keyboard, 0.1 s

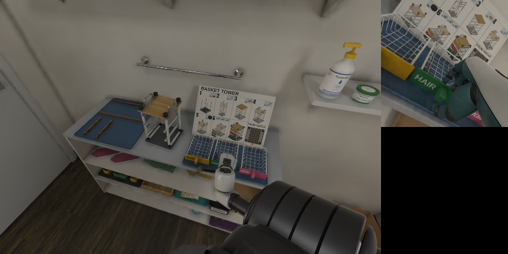R 160 742 511, 10 94 33, 28 -34 90, 28, tips 15 17 124, 15 77 125, 6 43 74, -10 40 66, -21 39 60. Base. Head -43 43. Camera 786, 0 68 73, 100 0 0

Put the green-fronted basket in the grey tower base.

> x3 thumb 0 7 0 index 0 -6 0
